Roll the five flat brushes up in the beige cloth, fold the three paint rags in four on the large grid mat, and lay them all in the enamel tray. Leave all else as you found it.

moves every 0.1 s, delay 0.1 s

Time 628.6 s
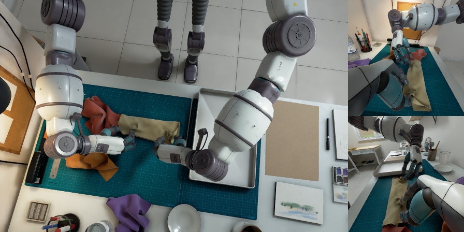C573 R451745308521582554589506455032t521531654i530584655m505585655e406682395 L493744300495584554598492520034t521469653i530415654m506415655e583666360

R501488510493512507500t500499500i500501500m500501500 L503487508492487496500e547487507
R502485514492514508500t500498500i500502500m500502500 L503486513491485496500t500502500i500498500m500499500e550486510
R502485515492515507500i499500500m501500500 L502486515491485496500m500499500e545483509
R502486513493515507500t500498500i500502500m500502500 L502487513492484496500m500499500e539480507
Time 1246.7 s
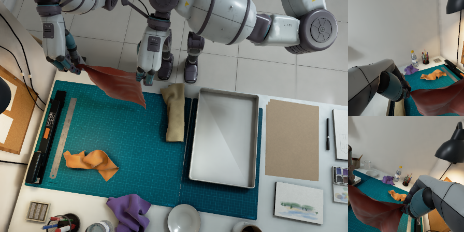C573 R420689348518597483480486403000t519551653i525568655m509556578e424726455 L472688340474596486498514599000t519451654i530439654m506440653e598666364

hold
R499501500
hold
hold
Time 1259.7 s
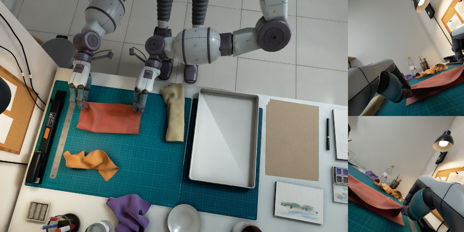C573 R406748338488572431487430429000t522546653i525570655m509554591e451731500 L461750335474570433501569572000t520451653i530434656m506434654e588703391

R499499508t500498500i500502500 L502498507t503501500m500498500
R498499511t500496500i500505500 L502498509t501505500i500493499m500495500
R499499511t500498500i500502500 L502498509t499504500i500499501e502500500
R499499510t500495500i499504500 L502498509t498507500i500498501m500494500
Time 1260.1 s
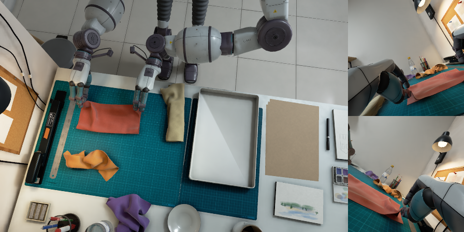C573 R406748341487572432487430429001t521542653i524574655m509554593e451731503 L462749337474570433501569572003t523452653i530426653m506431654e590704392

R499500509t500498500i499501500 L502498509i500500501m500496500
R499499509t500496500i499504500 L502498509t499507500i500496501m500494500
R499498509501500499500t500499500i500502500 L502496509t499502500i500499500m500498500
R500495509503498497500t500496500i499504500 L502493508503501500500t500504500i500496500m500496500
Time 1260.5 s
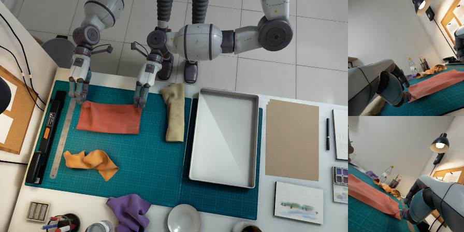C573 R405747344487572431487430429006t521539653i523577655m509554593e450730507 L463748340474570433501569572013t522459653i530425654m506425654e591704392

R502490508505496495500t500499500i500502500e490498505 L501489507506502500500t500502500i500498500m500498500
R502487508506494494500t500497500i499503500e478496507 L501486506507502500500t500505500i500495500m500495500
R502487508506494494500i500501500e470495508 L501486507507502499500t500502500i500498500m500498500
R502487508506494494500t500497500i500503500e463493509 L501486507507503499500t500504500i500496500m500496500
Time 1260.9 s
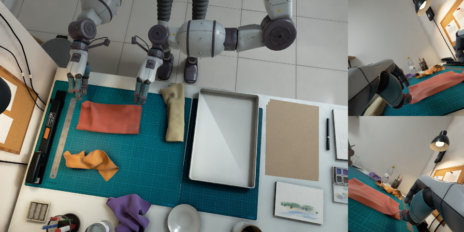C573 R406744348495576435487435425011t521536653i523581655m509554593e446729510 L463744344472574438502565576022t521463653i530420654m506421654e593703392

R502488507506494494500i500502500e461492508 L501487506507503500500
R501492504504496496500e473494504 L501491503
Re488497502 L501497501502500500500
hold
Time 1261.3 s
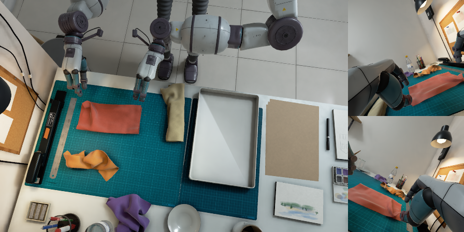C573 R407739351505581441488442419015t521533653i523583655m509554593e433726512 L464739347471579446505558581030t521467653i530417654m506417654e597700390

hold
R501500495508500500500e496503487
R502501491515500499500e490504474
R501499488519500499500e488506464
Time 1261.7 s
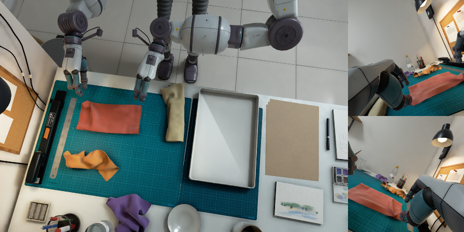C573 R408740351506583445488446417015t521533653i523583655m509554593e432727511 L464739347471579446505557582030t521467653i530417654m506417654e597700390

R501501489520500499500
R500500489520500499500
R500499488520500499500
R501501489520500499500
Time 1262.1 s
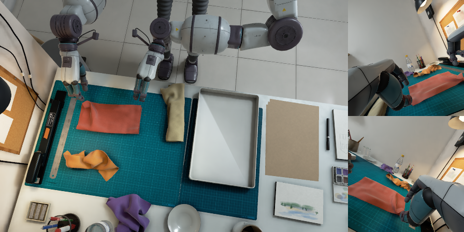C573 R408741348507594466487467407015t521533653i523583655m509554593e427729496 L464739347471579446505557582030t521467653i530417654m506417654e597700390

R501502489520500499500
R501501489519500499500
R500501488519500499500
R501502488520500499500
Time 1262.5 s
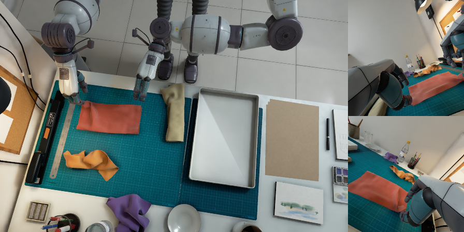C573 R409742344509600496487497401015t521533653i523583655m509554593e420728477 L464739347471579446505558582030t521467653i530417654m506417654e596700390

R501502488520500499500
R501502488519500498500
R501503489519500498500
R501503489519500499500e496486454
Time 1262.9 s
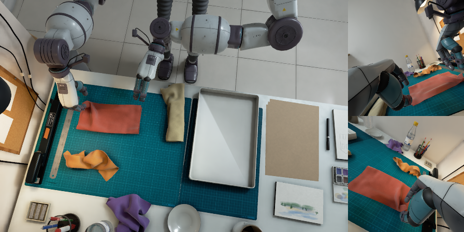C573 R409743341510597520487521403015t521533653i523583655m509554593e414724458 L464739347471579446505558582030t521467653i530417654m506417654e596700390

R500503489518500500500
R501505493512500500500
R500508498
R500509501
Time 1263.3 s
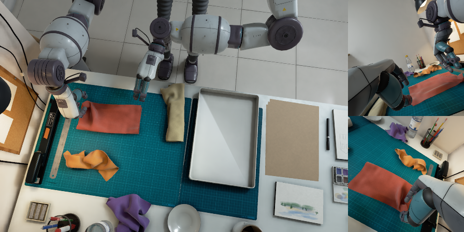C573 R410744337512588545487547412015t521533653i523583655m509554593e413718442 L464739347471579446505557582030t521467653i530417654m506417654e596700390

R500508500
R500509500
R500511500
R500510500
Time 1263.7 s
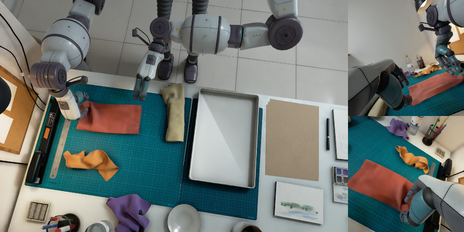C573 R410748338512588546487547413015t521533653i523583655m509554593e413719443 L464739347471579446505557582030t521467653i530417654m506417654e597700390

R500510500
R498506502
R496502503
R495500503
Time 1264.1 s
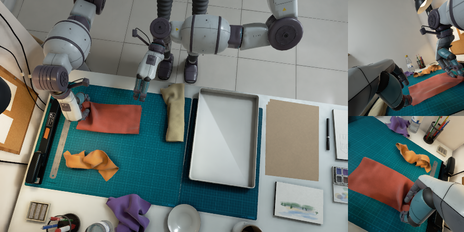C573 R409752338512588546487547413015t521533653i523583655m509554593e413719444 L464739347471579446505557582030t521467653i530417654m506417654e597700390

R495500503
R495500504
R494500504
R494500504
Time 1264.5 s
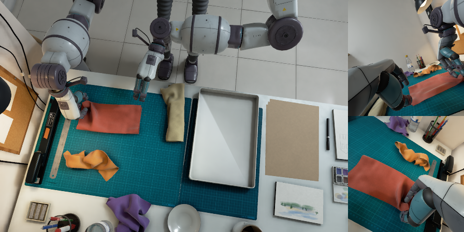C573 R407752339512588546487547413015t521533653i523583655m509554593e412720446 L464739347471579446505557582030t521467653i530417654m506417654e597700390

R495500504
hold
hold
R500500500
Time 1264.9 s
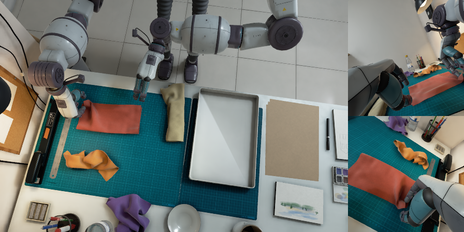C573 R405752341512588545487547413015t521533653i523583655m509554593e411720447 L464739347471579446505557582030t521467653i530417654m506417654e597700390

hold
R500499500
R501496499
R502492497
R502489497
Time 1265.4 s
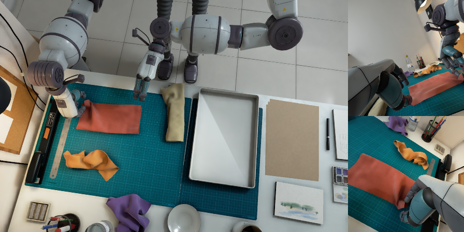C573 R405751341512588546487547413015t521533653i523583655m509554593e411719447 L464739347471579446505557582030t521467653i530417654m506417654e597700390

R502488497
R502488497
R502489497
R505494502
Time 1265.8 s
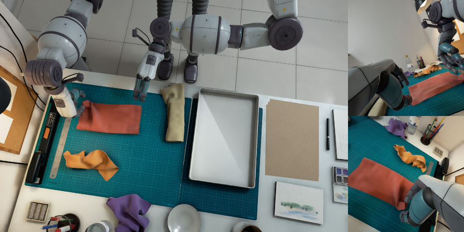C573 R406746339512588545487547413015t521533653i523583655m509554593e411719445 L464739347471579446505557582030t521467653i530417654m506417654e597700390

R508500508
R510503512
R509502511
R505503507
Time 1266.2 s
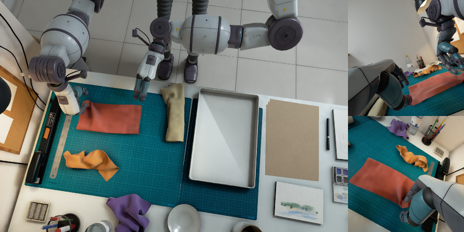C573 R410745342512588545487547413015t521533653i523583655m509554593e412720447 L464739347471579446505557582030t521467653i530417654m506417654e597700390

R502506503
R499508501
R499508500
R499507501
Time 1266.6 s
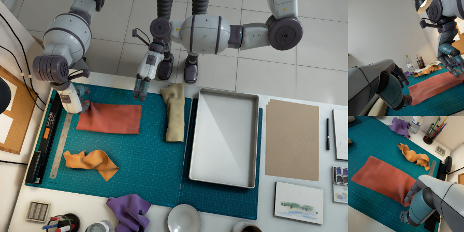C573 R410747344512588546487547413015t521533653i523583655m509554593e413721449 L464739347471579446505557582030t521467653i530417654m506417654e597700390

R499507501
R499508501
R499507500
R498505501
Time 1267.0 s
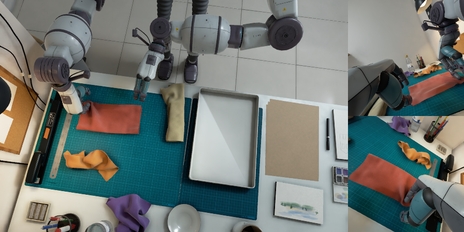C573 R410751344512588546487547413015t521533653i523583655m509554593e413721450 L464739347471579446505557582030t521467653i530417654m506417654e597700390

R497502503
R496500503
R496500503
R496501503
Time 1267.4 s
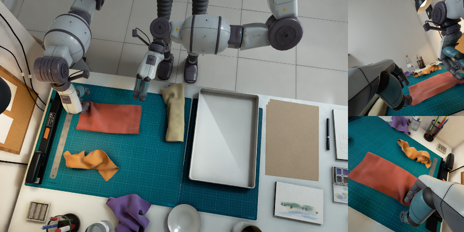C573 R409752345512588545487547413015t521533653i523583655m509554593e413721451 L464739347471579446505557582030t521467653i530417654m506417654e597700390

R496501503
R496500503
R495500503
R495500503
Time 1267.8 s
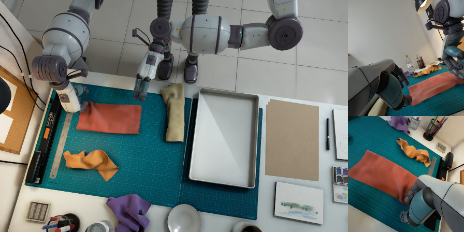C573 R407752346512588546487547413015t521533653i523583655m509554593e412721452 L464739347471579446505557582030t521467653i530417654m506417654e597700390

R495500503
R496500503
R496500503
hold
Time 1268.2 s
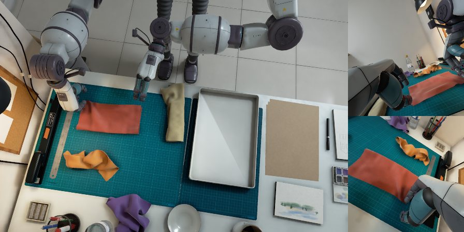C573 R405752347512588546487547413015t521533653i523583655m509554593e411721454 L464739347471579446505557582030t521467653i530417654m506417654e597700390

R499500501
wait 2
R499500500
hold
R498500499
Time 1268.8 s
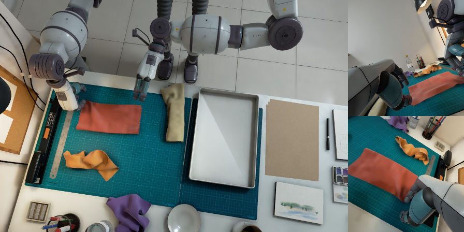C573 R405752348512588546487547413015t521533653i523583655m509554593e410721454 L464739347471579446505557582030t521467653i530417654m506417654e597700390

R498501499
R497501498
R497500497
R496499497
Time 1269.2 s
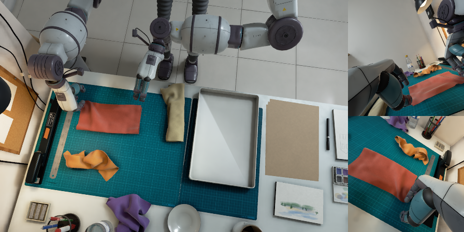C573 R404752347512588546487547413015t521533653i523583655m509554593e410721454 L464739347471579446505557582030t521467653i530417654m506417654e597700390

R497500497
R497500497
R497499497
R498494499
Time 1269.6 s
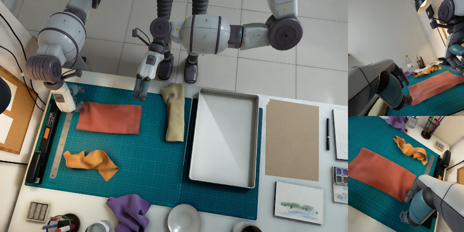C573 R402752346512588546487547413015t521533653i523583655m509554593e409720452 L464739347471579446505557582030t521467653i530417654m506417654e597700390

R500490501
R502486501
R502486501
R502486501
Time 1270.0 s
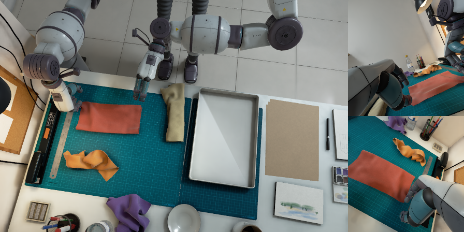C573 R402749346512588545487547413015t521533653i523583655m509554593e409720452 L464739347471579446505557582030t521467653i530417654m506417654e597700390

R502487502499500499500t500498500i499502500
R508489503495501499500t500496501i499504500
R514491506490501498500t501498501i500501500
R518492508486501498500t501496500i500503500
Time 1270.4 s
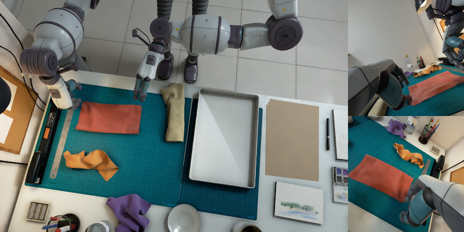C573 R404743347513590543487544411018t521531653i522585655m509554593e409720452 L464739347471579446505557582030t521467653i530417654m506417654e597700390

R518492508485501498500t500500499i500501500e520514530
R518493508486501498500t500496500i499504500
R518493507486501498500t500499500i500501500
R517493507486501498500t500496500i499504499
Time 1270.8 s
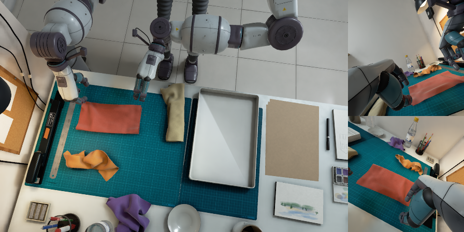C573 R411740349516596524487526404021t521529653i522587655m509554593e416725464 L464739347471579446505557582030t521467653i530417654m506417654e597700390

R516494507486501498500t500494500i499506500
R511496505491501498500t500491500i499509500
hold
Ri500504500
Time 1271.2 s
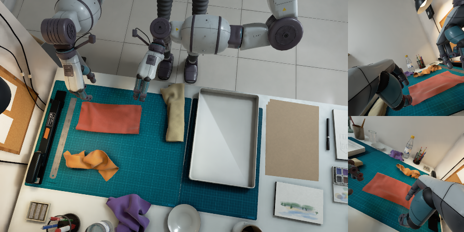C573 R417737351518598506485509401031t521522653i521594655m509554593e423729475 L464739347471579446505557582030t521467653i530417654m506417654e597700390

Rt500498500
hold
hold
R507501494499500499500t500498500i500502500 L505498497500505498500
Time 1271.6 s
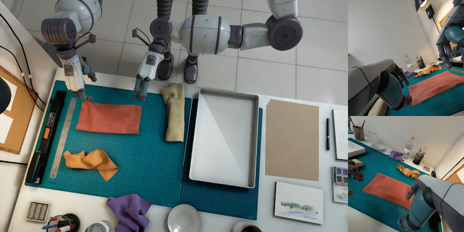C573 R417738351519598506485509401037t521518653i521598655m509554593e423729475 L464739347471579446505557582030t521467653i530417654m506417654e597700390

R514503488498499497500t500499500i500501500 L510496492500510496500e522478487
R518504484497499496500t500496500i500504500 L513495489500513495500
R518505484497499496500t500499500i500501500 L513496488500513495500
R517505485497499497500t500496500i500504500e501500496 L513496490500513494500
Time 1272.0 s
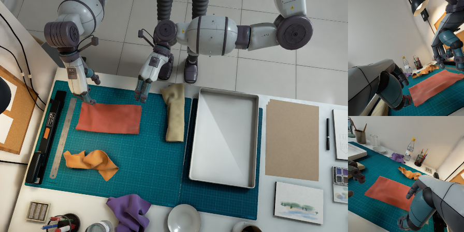C573 R422738347522597504487507401040t521516653i521599655m509554593e426729473 L467738345469580449517557580030t521467653i530417654m506417654e603693387

R517504485496499497500t500499500i500501500e490498498 L513495491500513494500
R516503485496499496500t500495500i500505500e494498497 L512494490501514495500
R516504485497499496500t500498500i500501500 L513496490501514495500
R517503485497499496500t500495500i500504500 L513494488500513495500
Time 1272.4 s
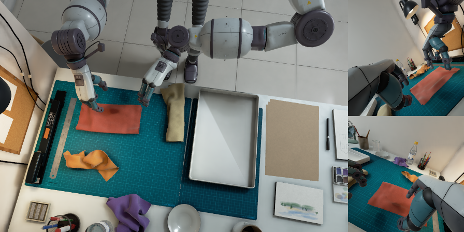C573 R429740340527596500488503401044t522513653i521603655m509554593e425729471 L472737341467583455536555575030t521467653i530417654m506417654e613683382

R518505485497499496500t500498500i500502500 L513496489500513495500e519469490
R518505485496499496500t500495500i500505500e500500496 L512495490501513495500
R517504486496499496500t500498500i500502500e490497498 L511495490500513494500t500499500i500501500m500501500
R516506491t500495500i500504500e493498500 L507499489498515495500
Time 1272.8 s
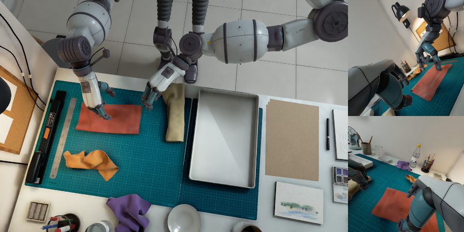C573 R436742334532595497490500401050t521510653i521606655m509554593e428729468 L476735338466585460551553568030t521467653i530417654m506417654e621670378

R517508496499500498500t500498500i500502500 L502503488495516496500
R518509499t500496500i500504500 L500507487494517496500t500498500
R518509499500500498500t500498500 L499507487494517496500t501494499i500503500m500501500
R518508498t500496500i500503500e501501503 L499505487494517496500t500501500i500499500m500499500
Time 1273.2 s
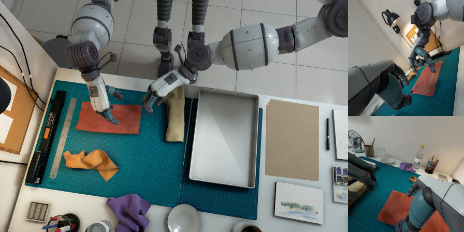C573 R444745331535594495491498400056t521506653i521610655m509554593e428729468 L478736333463585463570551550028t521466653i530417654m506417654e624662376

R518510499500500499500i500502500e491498504 L499506488494517496500t500497500i500502500m500502500
R516510499500501499500t500497500i500503500e494499504 L499506488494517496500t500501500i500501500m500501500
R516509499 L499506488494516497500t500498500m500501500
R511508500499500499500 L499507491495513498500t500493498i500505499m500502499
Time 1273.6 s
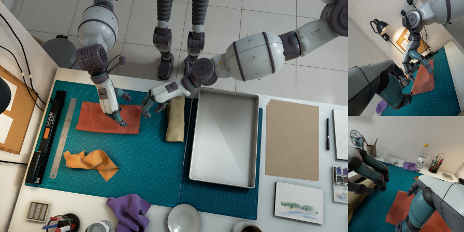C573 R451748330536593495490499401062t521502653i521614655m509554593e427729469 L477738328460584464582551526024t522463653i530419654m506419654e624659374

R505507500 L499507496496509498500t500500501i500501500m499500500
R500506500 L498506498496507498500t500497499i500503499m500502499
R499506500 L498505498496507498500t500504501i500498501m500500501
R499506500 L499507498497507499500
